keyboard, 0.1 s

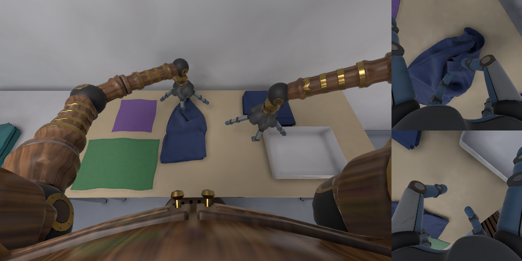R 310 739 391, 0 100 -1, -22 -1 -98, 70, tips 0 -45 179, 146 0 158, 0 45 179, -146 0 157. L -73 814 628, 1 100 2, 9 -2 100, 38, tips 0 29 179, 146 0 158, 0 -28 179, -146 0 158. Base. Camera 1704, 0 89 47, 100 0 0

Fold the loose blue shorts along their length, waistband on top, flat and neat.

L> d5 f9 s3 e2 x1
